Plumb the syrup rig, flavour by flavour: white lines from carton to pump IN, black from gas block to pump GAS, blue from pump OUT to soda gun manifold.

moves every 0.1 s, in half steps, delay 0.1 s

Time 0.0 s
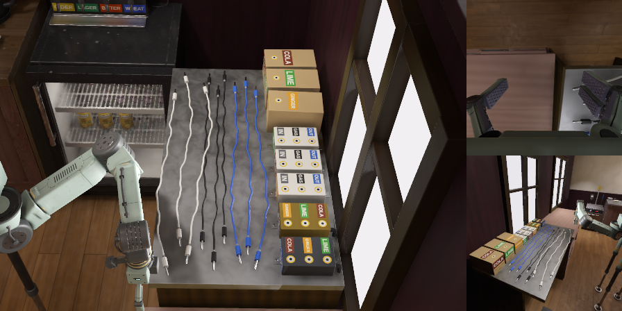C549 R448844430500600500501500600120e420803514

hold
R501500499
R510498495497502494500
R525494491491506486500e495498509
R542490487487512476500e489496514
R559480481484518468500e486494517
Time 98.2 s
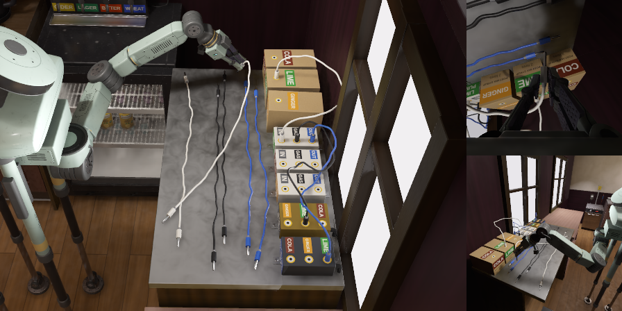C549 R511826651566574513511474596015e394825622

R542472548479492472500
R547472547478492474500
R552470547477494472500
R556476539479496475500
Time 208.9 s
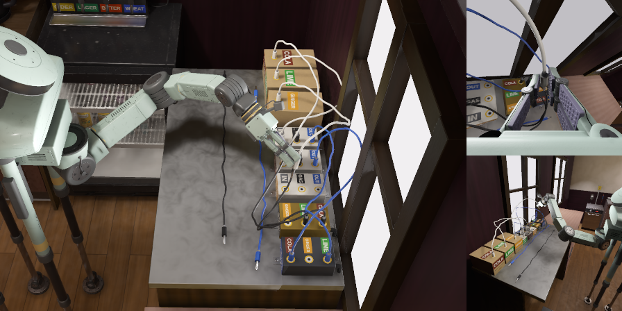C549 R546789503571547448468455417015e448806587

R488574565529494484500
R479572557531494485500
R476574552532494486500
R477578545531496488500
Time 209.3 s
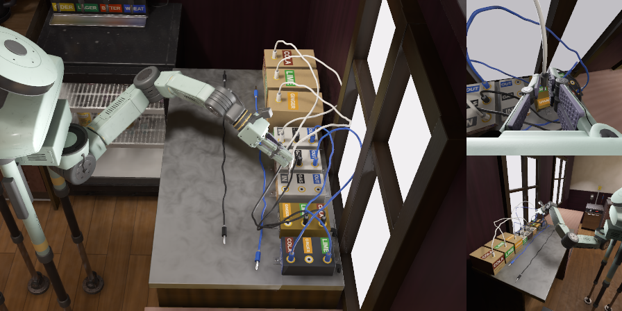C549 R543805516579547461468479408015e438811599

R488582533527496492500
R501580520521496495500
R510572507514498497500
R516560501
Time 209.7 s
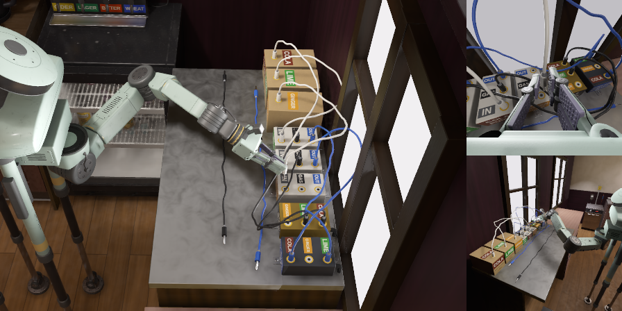C549 R542822522583548472469498405015e432815605

R513544498
R510526498
R504512498
R501504499
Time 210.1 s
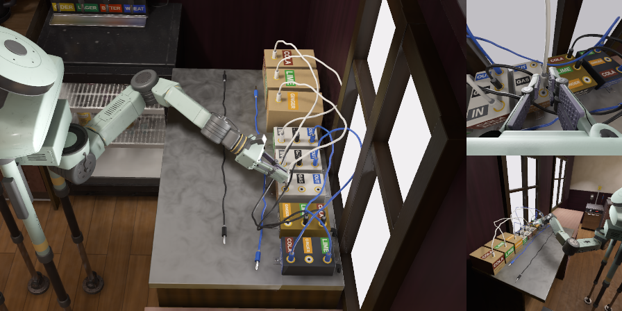C549 R544831522583548473469499405015e434820605

hold
hold
R496504502498500490500
R490508505495498482500
R487512507492498476500
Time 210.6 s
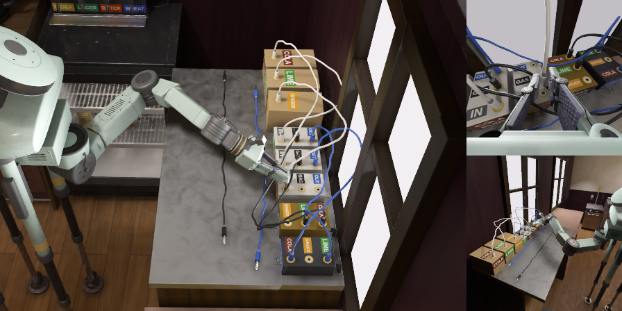C549 R544831522585546473469500405015e433821605

R486512506492500473500
R487510505495500479500
R492506503497500486500
R499506501
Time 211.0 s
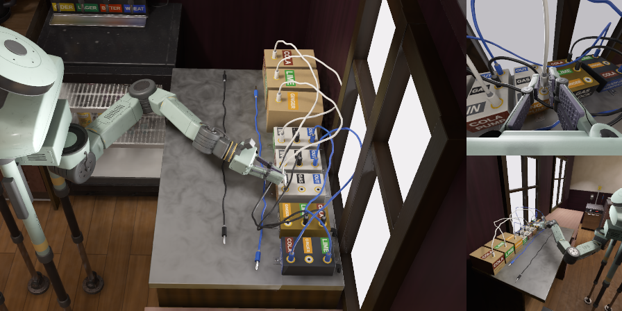C549 R541833523591529471470500405015e429835609

R503510500
R504510498502500507500
R507508498503500514500
R510506498506500520500
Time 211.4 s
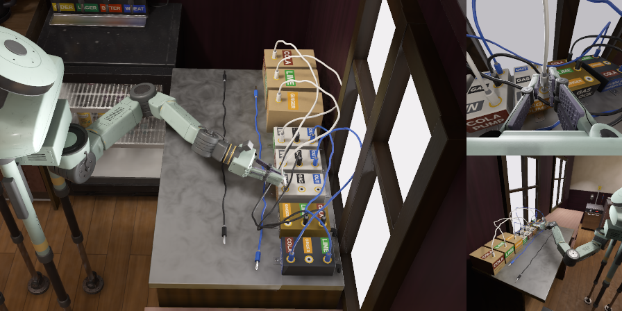C549 R541835523592528471470500405015e429837609

R511506497508500521500
R510508495508500521500
R508506497505500515500
R504500498502500510500
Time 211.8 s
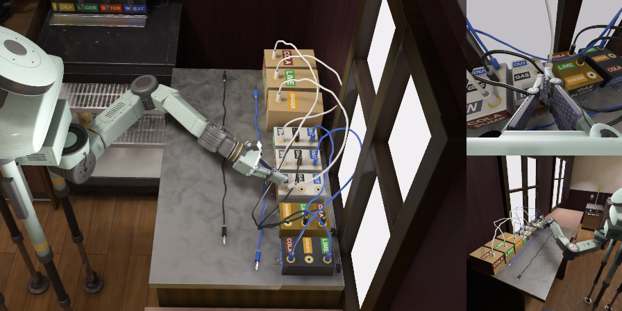C549 R544837523585545473470500405000e433825606

hold
hold
hold
hold
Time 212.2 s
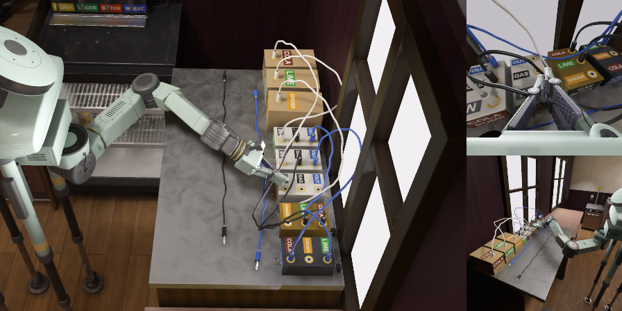C549 R544837523584547473470500405000e433824606

hold
hold
R499492499
R498482496500500500522
R501470493500498500500
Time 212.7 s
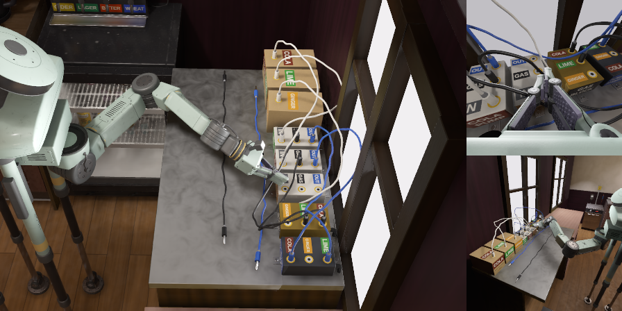C549 R544836522584547473470500405000e433824606

R504464490500496503500
R512464484500490506500
R522466482502482507500
R535476481502474510500
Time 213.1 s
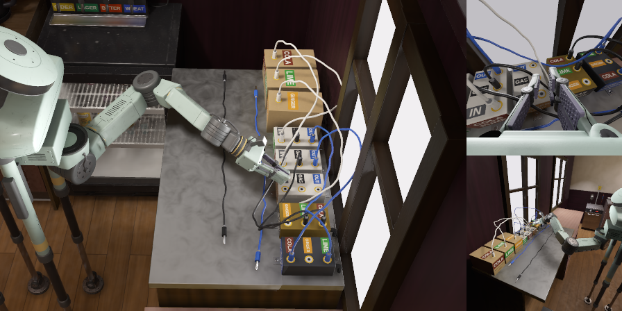C549 R545829520584549477474499404020e436818602

R543488480502470513500
R546494480502470513500
R548498484502470513500
R551508490502472510500
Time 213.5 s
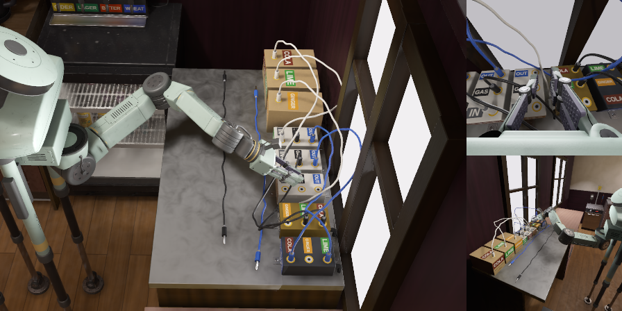C549 R554825516582556494494499400022e448809588

R552518494502476507500
R554526501500480506500
R553530506499484504500
R548530507500488503500
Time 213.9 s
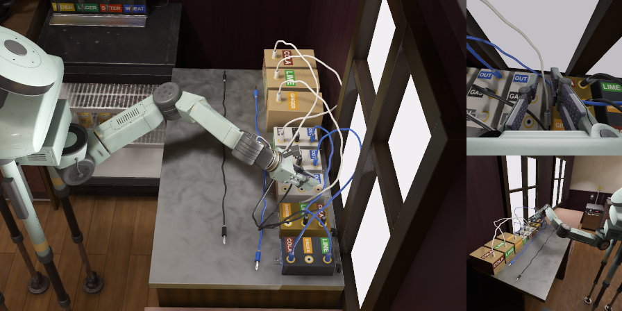C549 R565829515578562510513500401022e457808574

R543526507500490503500
R530520506500492503500
R518512504
R509506503500498500500
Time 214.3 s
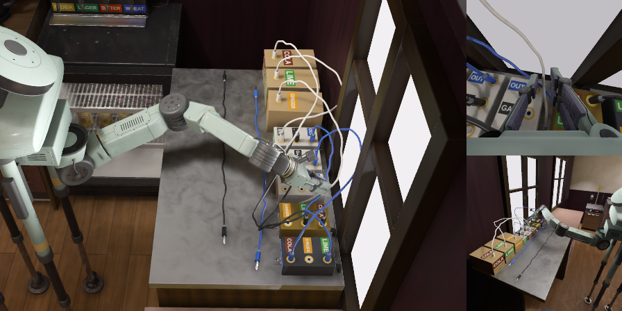C549 R574834516575564516521500402022e462811565

hold
hold
hold
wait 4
R506504503
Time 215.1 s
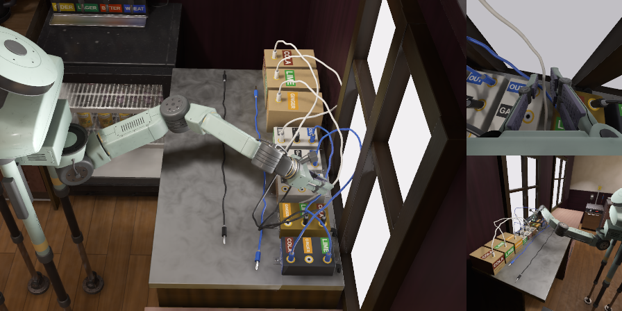C549 R575835516575564517522500402022e462811565

R511508502
R518514504
R521518504
R518518504
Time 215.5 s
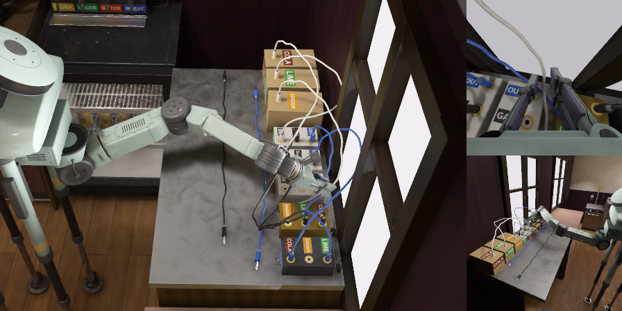C549 R578837517575565517522500402022e463812563

R513512504500500497500
R507504504
hold
hold
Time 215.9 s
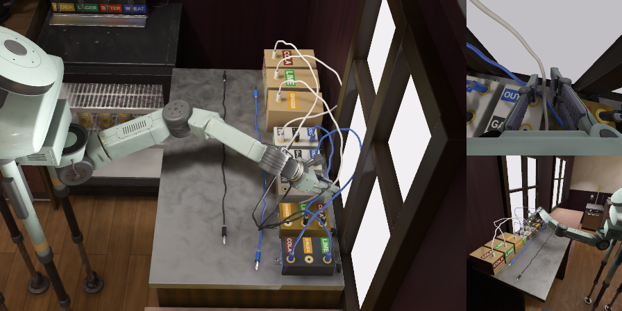C549 R581839518575564516522500402022e464814562

R500500500500500500478
hold
hold
hold
hold
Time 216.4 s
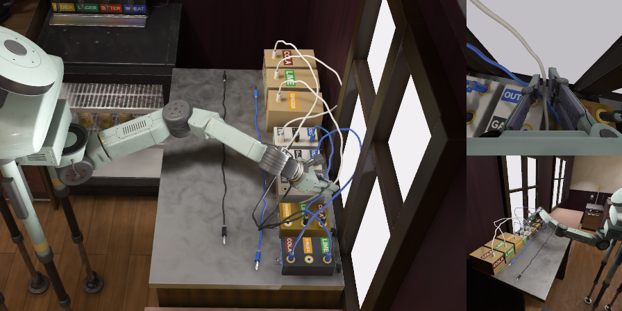C549 R581839518575564516522500402011e464814562

hold
hold
hold
hold
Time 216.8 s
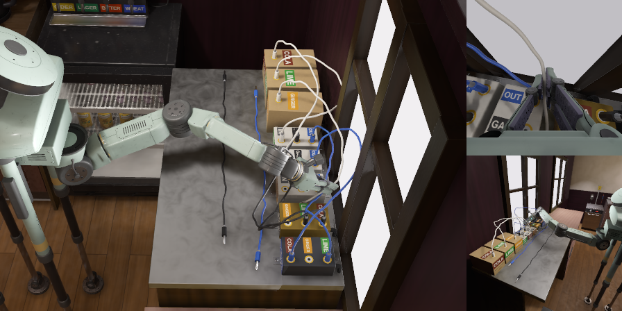C549 R581839518575564516522500402005e464814562

hold
R497494500
R496484499
R491470497
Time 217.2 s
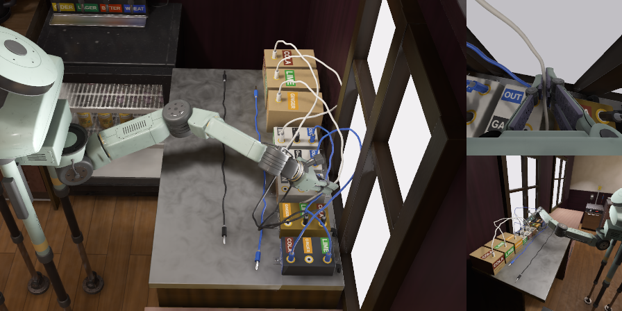C549 R580839518575564516522500402005e464814563

R489456495
R486444495
R481436493
R479432494500502500500
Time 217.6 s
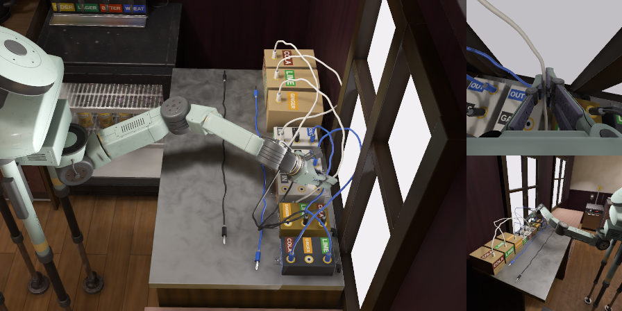C549 R578829517575564516522500402005e463809562

R473426494501502499500
R467424494501502499500
R463426493501504499500e489478506
R450428492e489486512
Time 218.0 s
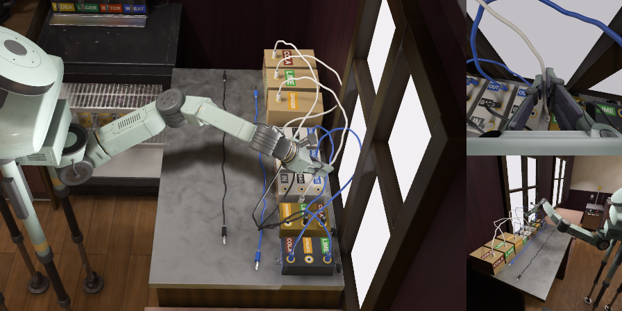C549 R572814516576563516520500402005e460802562

R439436492500502503500e490492513
R428446492499500504500e488488516
R416458493499498507500e482478519
R406472494498494511500e478474520
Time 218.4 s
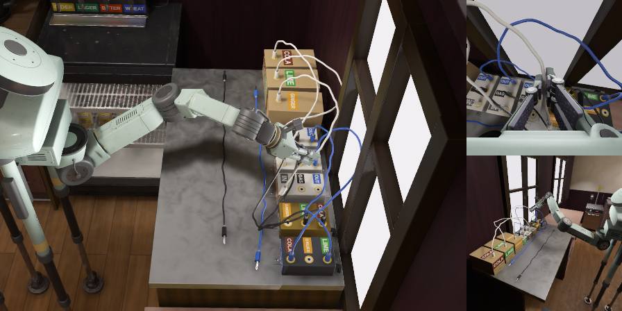C549 R559800514576564514518500402005e457799566

R399486496498492514500e479476519
R398504497496488518500
R398516500496486521500
R402526501494484524500e483486515
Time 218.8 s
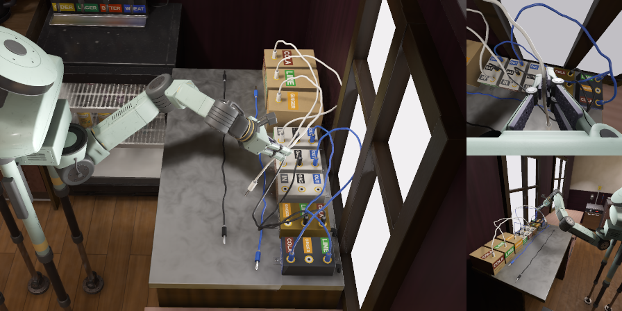C549 R535796513568572517525500403005e451794572

R410534503491484527500e486490512
R414542504490482531500
R419546504490480531500
R428546504488478530500e492496512
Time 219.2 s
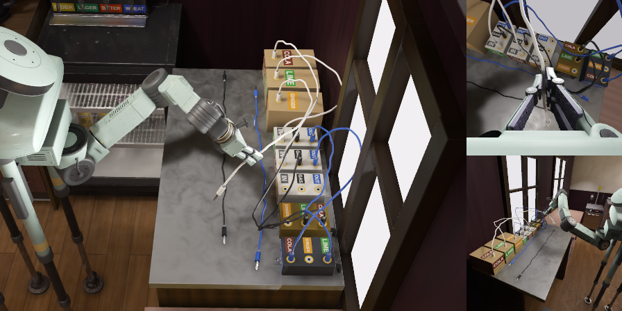C549 R518802513553583519534499406005e449793574

R432544505487476532500e488492513
R441540505485476530500
R451540503485476527500
R456538503485478524500
